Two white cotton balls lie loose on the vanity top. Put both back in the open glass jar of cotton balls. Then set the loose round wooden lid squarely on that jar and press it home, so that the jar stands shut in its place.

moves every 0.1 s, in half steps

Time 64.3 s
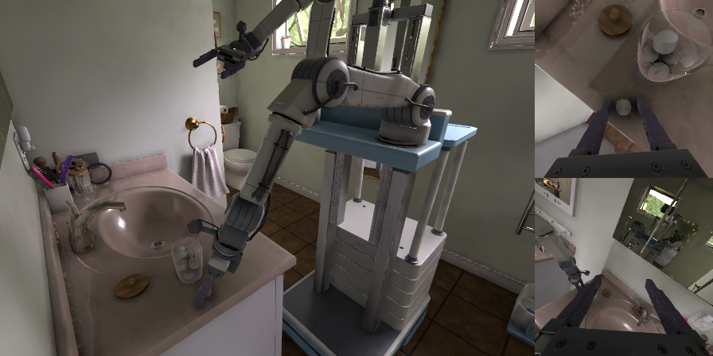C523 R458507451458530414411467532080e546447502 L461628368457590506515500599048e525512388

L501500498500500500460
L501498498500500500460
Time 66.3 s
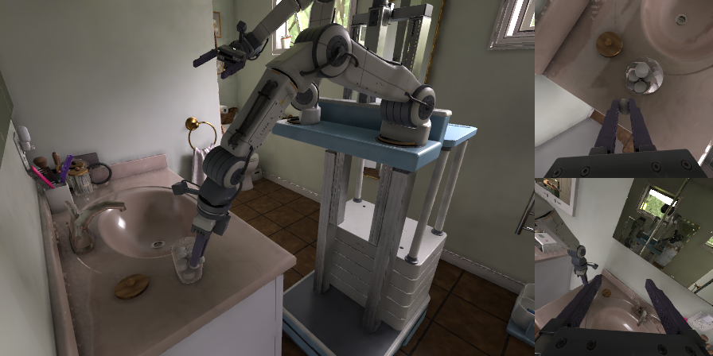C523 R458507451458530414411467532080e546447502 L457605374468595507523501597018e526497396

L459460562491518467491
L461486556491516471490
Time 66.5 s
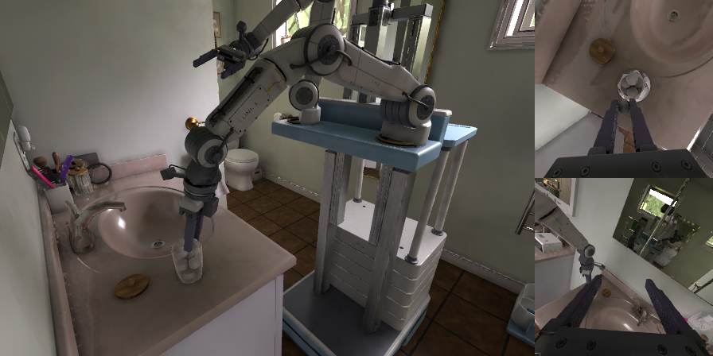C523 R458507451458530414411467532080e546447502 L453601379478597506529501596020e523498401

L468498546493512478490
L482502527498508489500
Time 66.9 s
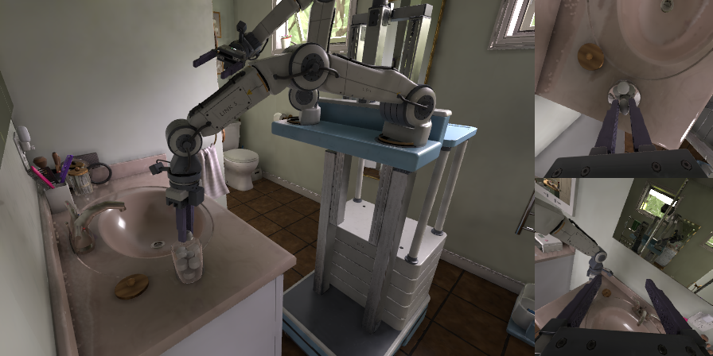C523 R458507450458530414411467532080e546447502 L449601385488599504535500594016e519505405

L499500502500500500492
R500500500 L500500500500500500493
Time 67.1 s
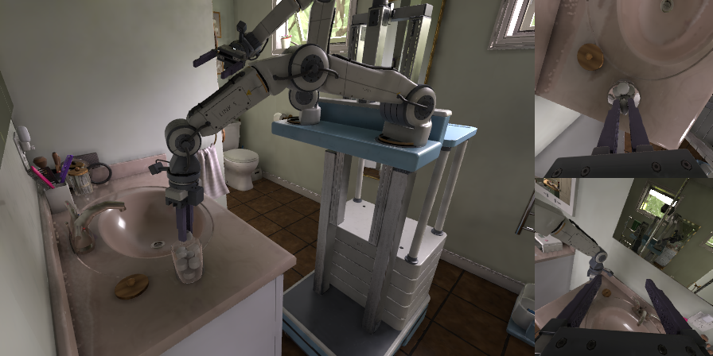C523 R458507451458530414411467532080e546447502 L449601386489599504534500594013e518505405

L500500500500500500494
L500500500500500500494
L500500500500500500494
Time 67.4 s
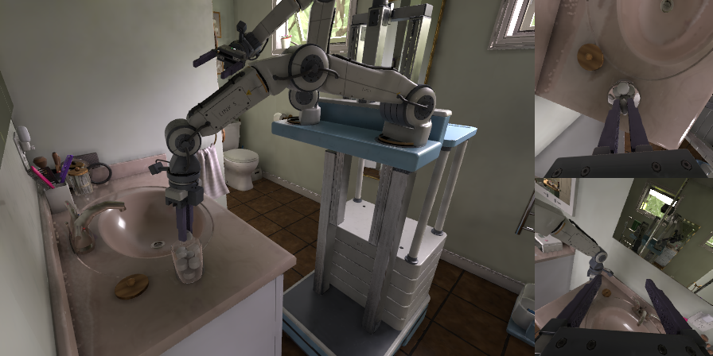C523 R458507450458530414411467532080e546447502 L449601386489599504534500594012e518505405

hold
hold
L500518500
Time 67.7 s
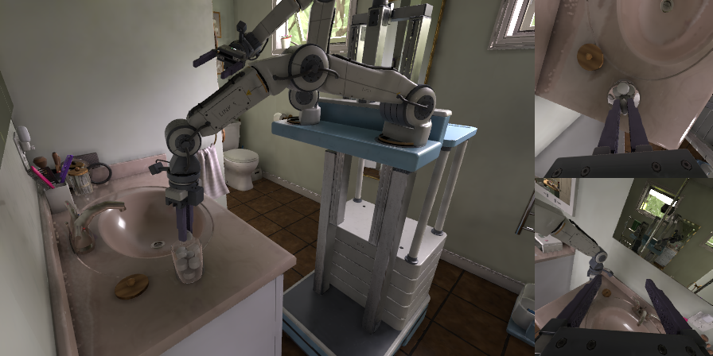C523 R458507450458530414411467532080e546447502 L449601386489599504534500594012e518505405

L501536498
L501550498
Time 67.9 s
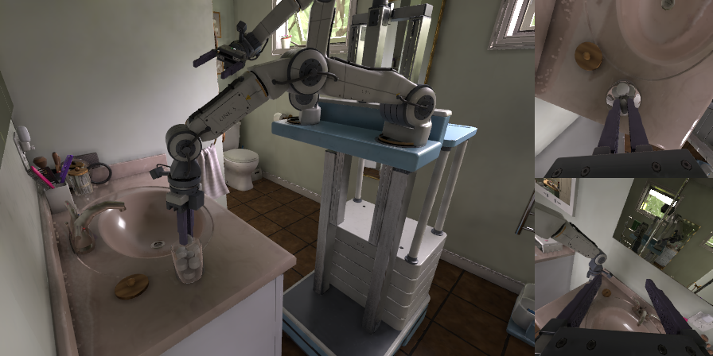C523 R458507450458530414411467532080e546447502 L449603386489599504534500594012e518507405

L501550498
L503546499
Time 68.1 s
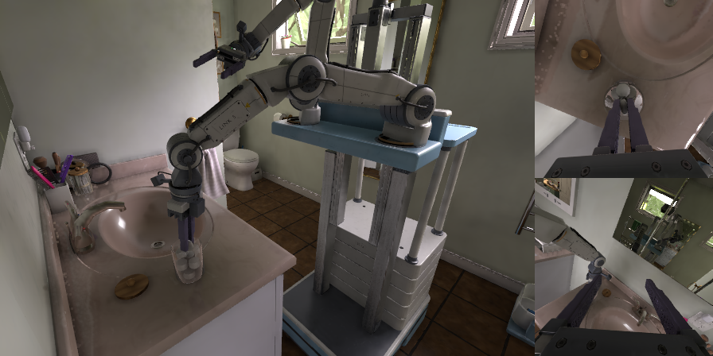C523 R458507450458530414411467532080e546447502 L449608385489599504534500594012e517510405

L503540499
L500524500
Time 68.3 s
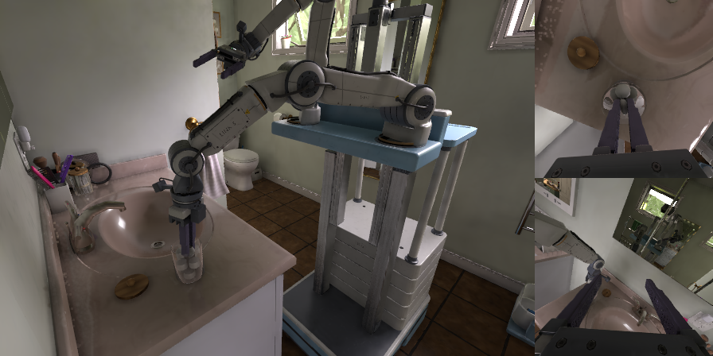C523 R458507450458530414411467532080e546447502 L450612385489599504534500594012e517513405

L500512500500500500520
hold
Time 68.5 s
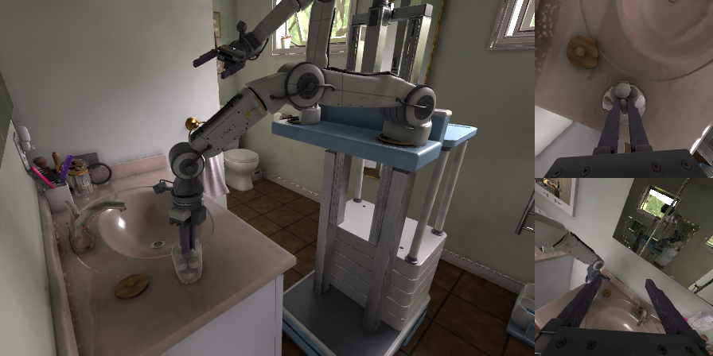C523 R458507450458530414411467532080e546447502 L449613385489599504534500594012e517513404

hold
hold
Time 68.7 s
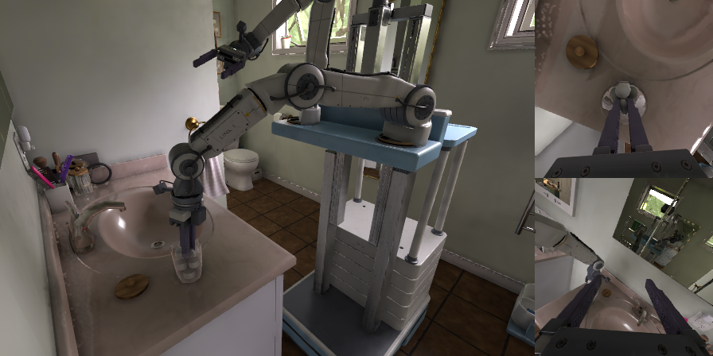C523 R458507450458530414411467532080e546447502 L449613385489599504534500594012e517514404

hold
hold
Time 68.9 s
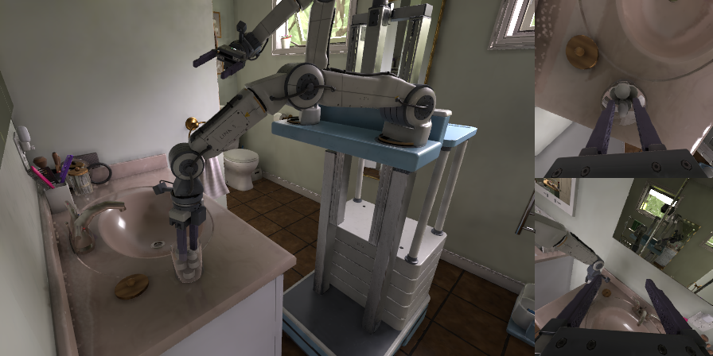C523 R458507450458530414411467532080e546447502 L449613385489599504534500594032e517514404

hold
hold
